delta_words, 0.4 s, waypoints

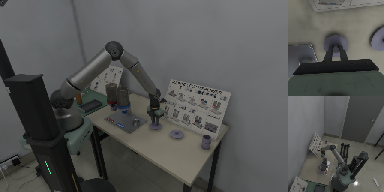R 44 669 943, 0 100 0, 75 0 -66, 22. Base. Camera 700, -2 44 90, 100 5 0

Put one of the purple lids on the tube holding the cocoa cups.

R left 1 up 22 away 3 tipaway 0 close 22 B500500500
